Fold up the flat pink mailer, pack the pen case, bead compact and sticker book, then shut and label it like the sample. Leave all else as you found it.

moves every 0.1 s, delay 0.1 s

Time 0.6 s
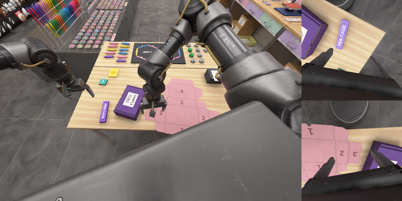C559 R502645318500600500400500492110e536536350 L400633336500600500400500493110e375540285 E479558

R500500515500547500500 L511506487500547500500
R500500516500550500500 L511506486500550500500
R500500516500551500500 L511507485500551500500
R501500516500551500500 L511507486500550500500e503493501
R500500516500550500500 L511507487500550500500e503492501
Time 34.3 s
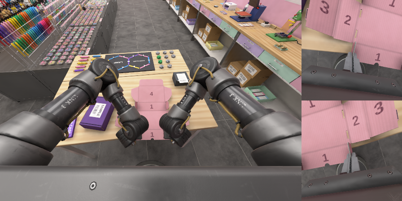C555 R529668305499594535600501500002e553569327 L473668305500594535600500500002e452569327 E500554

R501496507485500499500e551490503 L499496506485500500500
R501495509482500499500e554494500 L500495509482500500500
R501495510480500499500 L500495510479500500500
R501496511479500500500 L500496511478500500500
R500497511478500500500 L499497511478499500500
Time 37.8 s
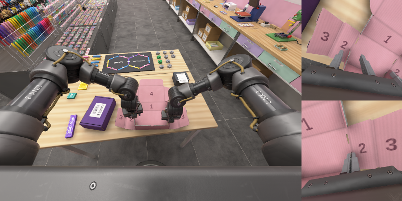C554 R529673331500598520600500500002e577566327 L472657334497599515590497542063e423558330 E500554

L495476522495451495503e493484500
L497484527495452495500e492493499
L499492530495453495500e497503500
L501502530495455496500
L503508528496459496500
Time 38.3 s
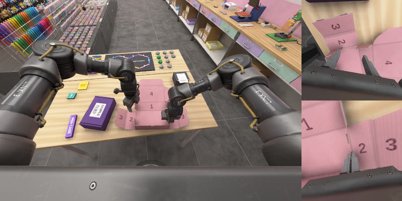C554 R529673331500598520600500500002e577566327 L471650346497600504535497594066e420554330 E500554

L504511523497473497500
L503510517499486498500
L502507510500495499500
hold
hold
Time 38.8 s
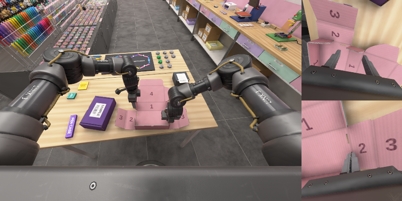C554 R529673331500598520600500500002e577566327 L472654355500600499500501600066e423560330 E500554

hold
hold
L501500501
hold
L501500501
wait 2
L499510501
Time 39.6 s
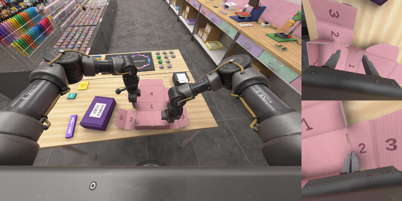C554 R529673331500598520600500500002e577566327 L473654355500600500500500600066e423560330 E500554

L497518501
L497519500
L499513499
L501506497
L501501494
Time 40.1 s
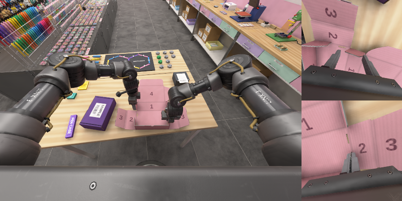C554 R529673331500598520600500500002e577566326 L472661354500600500500500600066e424564330 E500554

L500498491
L500498489500500500496
L500498487
L500498486499500500489
L500500486
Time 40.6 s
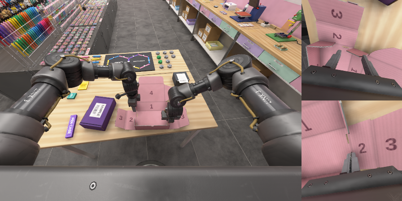C554 R529673331500598520600500500002e577566327 L472659350500600501500499600057e421564329 E500554

L500502487499500500491
L500503488
L500504489499500500491e499500500
L500505489
L500506489498500501495
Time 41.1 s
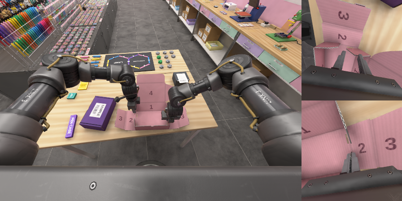C554 R529673331500598520600500500002e577566327 L472659343500600501501499600037e419564329 E500554

L500507488
L500507487
L499509486
L499510486
L499510487
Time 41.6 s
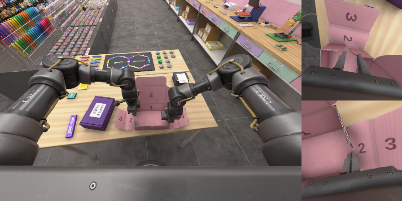C554 R529673331500598520600500500002e577566327 L472661337500600501501499600032e418566329 E500554

L499510491499500500492
L499511496
R500504501501500500512 L499511499
L500508501
hold
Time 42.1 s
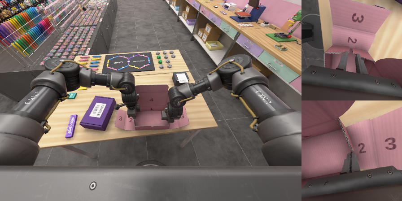C554 R529673332500598520600500501002e577566327 L472664335500600500501500600023e418568329 E500554

R501504501
R501499501
R502486501
R505472502
R514464505503500500500
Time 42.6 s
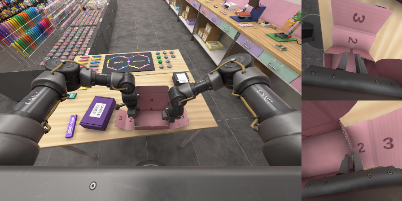C554 R530668331500598521600500500014e579563327 L472664335500600500501500600023e418569329 E500554

R523462507506500500494
R533467509508500500500
R541472510508500500486e540474491
R547478511508500500500e553487483
R549485512508500500500e561500476
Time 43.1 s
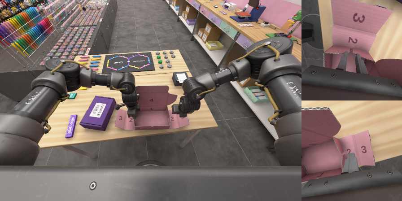C554 R548652335500594534600500501000e597550323 L472664335500600500501500600023e418568329 E500554

R549499513508500500500e560510472
R544512514509500500500
R530528511508500500500
R515537507506500500500
R505539504e511536488
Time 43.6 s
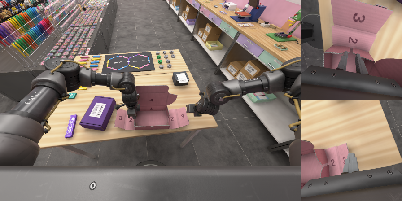C554 R565657340500589545600500501000e618557311 L472664335500600500501500600023e418568329 E500554

R500532502e505532490
R499519501e504520493
Re502509496
hold
hold
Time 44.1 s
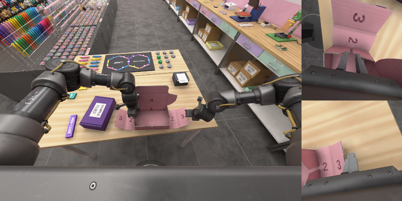C554 R567668340500588547600500501000e621570307 L472664335500600500501500600023e418569329 E500554

hold
hold
R499501502
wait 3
R491499501
R483497501500500500510
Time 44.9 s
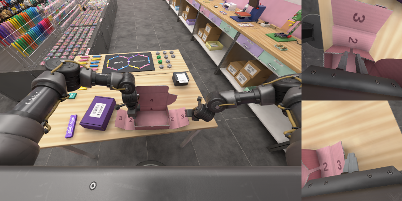C554 R566668340500588547600500501000e621570307 L472664335500600500501500600023e418569329 E500554

R476492501500501500507
R474487501500500500518
R473482501
R475480501500500500532
R475481501
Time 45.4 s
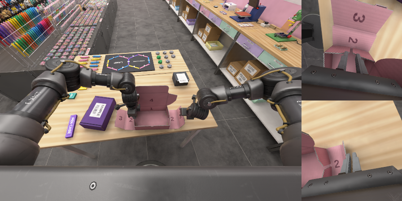C554 R556663340500588547600500501014e611568314 L472664335500600500501500600023e418569329 E500554

R474483501499501500526
R474484501e466485517
R474485501500500500517
R478487501 L498506501
R482488501
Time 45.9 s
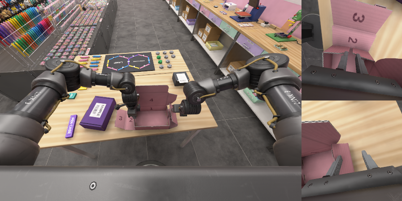C554 R542653340500588547600500500066e593561324 L472664335500600500501500600023e418569329 E500554

R485489501
R485492501
R484499501
R483507501
R484513501
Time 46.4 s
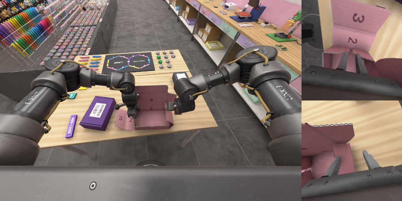C554 R535649340500588547600500500066e586558326 L472664335500600500501500600023e418569329 E500554

R486516501
R489520501
R491524501500500500497
R490525501
R489525500499500500496e487517498
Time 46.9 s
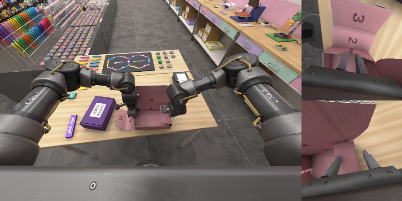C554 R528658341500588547600500500066e579566327 L472664335500600500501500600023e418569329 E500554

R492525500
R497524501500500500492
R502522501500500500500
R505519501500500500489
R508513501
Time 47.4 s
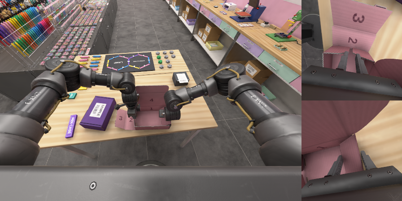C554 R526670340500588547600501500049e577576325 L472664335500600500501500600023e418568329 E500554

R509507501499500499487
R507503501
R506502501500500499468
R504501501
R501500501500500500500
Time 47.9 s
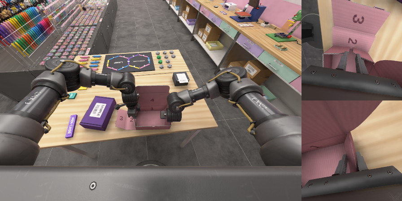C554 R528673340500588547600500500023e579577324 L472664335500600500501500600024e418568329 E500554

R499500501
R500501501
hold
hold
R499502501
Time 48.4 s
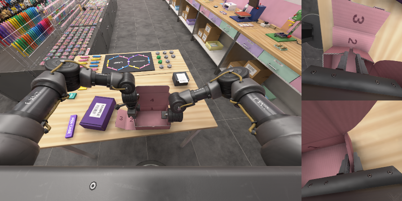C554 R529673340499588547600500500012e581577324 L472664335500600500501500600024e418569329 E500554

hold
hold
hold
R498502501
hold
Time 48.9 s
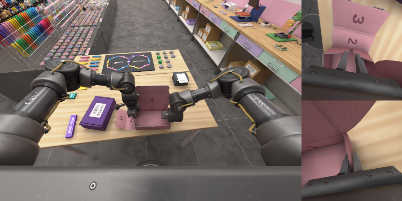C554 R530673340499588547600500501009e581577324 L472664335500600501501499600024e418569329 E500554

hold
hold
hold
R497506501
R497510501
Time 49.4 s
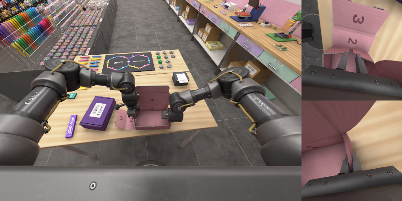C554 R530673340500588547600500501009e581577324 L472664335500600501501499600024e418569329 E500554

R498514501
R498518501
R498523501
R498524501
R498524501
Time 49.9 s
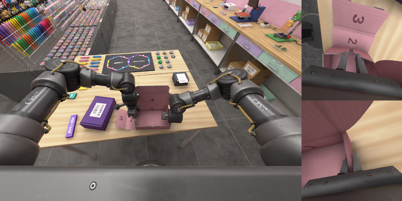C554 R530676341500588548600500501009e581579324 L472664336500600501501499600024e418569329 E500554

R498525501
R498522502
R498520503
R498513503
R498507503
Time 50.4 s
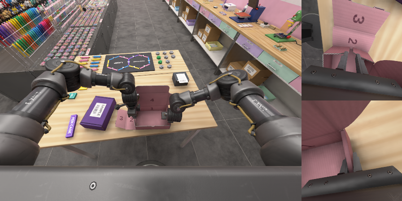C554 R530677341500590544600499500009e581579324 L472664336500600501501499600024e418569330 E500554

R497506503
R497505503 L499505501499499500500
hold
hold
L499503500
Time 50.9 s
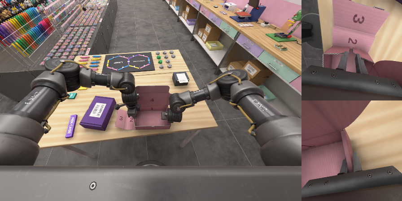C554 R530677340500590544600500500009e581579323 L472664335500600501500499600023e418569329 E500554

L498498500
L497487500
L494475501500503501500e496476503
L485469502504517504500e497461504
L474469503508532508485e497455503
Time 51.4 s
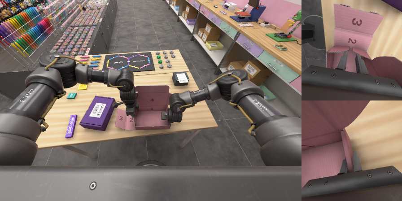C554 R530677340500590544600500501009e581579323 L470657335499600501504499600024e417564329 E500554

L463479503510543511500
L455489503511548512475
L451497505511549513500
L452502507511548513500
L460510509511546512500
